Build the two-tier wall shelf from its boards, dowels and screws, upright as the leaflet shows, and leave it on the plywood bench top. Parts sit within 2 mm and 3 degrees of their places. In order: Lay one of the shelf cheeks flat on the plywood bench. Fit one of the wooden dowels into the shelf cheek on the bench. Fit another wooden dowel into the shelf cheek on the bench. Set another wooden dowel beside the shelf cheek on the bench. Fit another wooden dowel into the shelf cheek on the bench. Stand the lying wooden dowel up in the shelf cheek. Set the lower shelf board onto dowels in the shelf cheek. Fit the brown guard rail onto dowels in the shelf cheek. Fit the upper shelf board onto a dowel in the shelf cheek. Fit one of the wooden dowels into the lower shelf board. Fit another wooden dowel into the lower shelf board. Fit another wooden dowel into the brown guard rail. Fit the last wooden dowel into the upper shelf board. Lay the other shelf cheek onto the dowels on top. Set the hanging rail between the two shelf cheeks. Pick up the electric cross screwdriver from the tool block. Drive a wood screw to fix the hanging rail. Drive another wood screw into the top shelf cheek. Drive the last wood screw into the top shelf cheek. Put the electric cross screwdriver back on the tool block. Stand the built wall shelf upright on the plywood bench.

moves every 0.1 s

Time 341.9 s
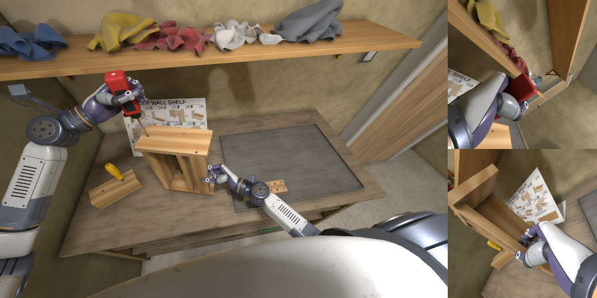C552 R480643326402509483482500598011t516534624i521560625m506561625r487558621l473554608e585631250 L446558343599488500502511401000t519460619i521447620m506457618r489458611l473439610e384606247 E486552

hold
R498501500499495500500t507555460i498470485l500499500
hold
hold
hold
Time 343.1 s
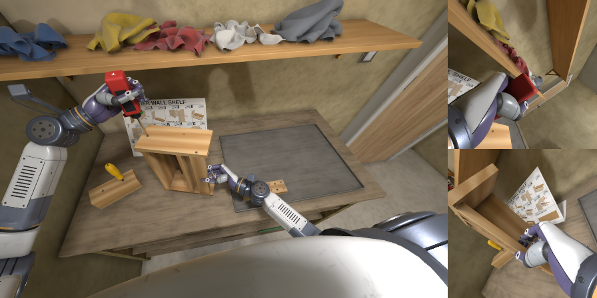C552 R480643326402509482482500598011t516534624i522560625m506561625r487558621l473554609e585631250 L446558343599488500502511401000t519460619i521447620m506457618r489458611l473439610e384606247 E486552

hold
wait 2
R498501500499495500500
hold
hold
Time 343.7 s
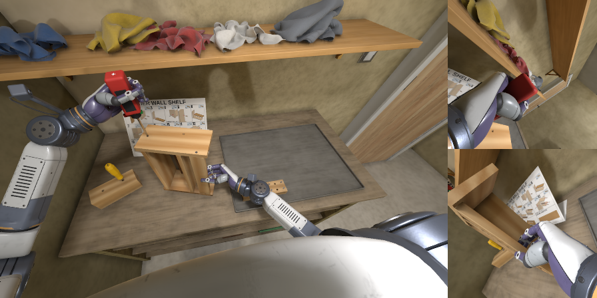C552 R480643326402509481481500598011t516534624i522560625m506561625r487558621l473554609e585631251 L446558343599488500502511401000t519460619i521447620m506457618r489458611l473439610e384606247 E486552

hold
hold
R498501500499495500500
hold
hold
R498501500499495500500
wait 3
R498501500499495500500
hold
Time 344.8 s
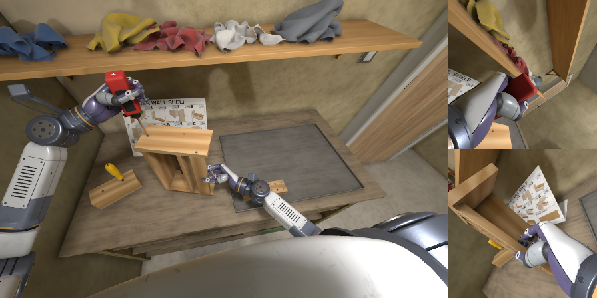C552 R480643326402509480480500598012t516534624i522560625m506561625r487558621l473554609e585631251 L446558343599488500502511401000t519460619i521447620m506457618r489458611l473439610e384606247 E486552

hold
R498501499499501500500i497471485r502492497l501499499
R498501498499507500500
R498501497499511500500
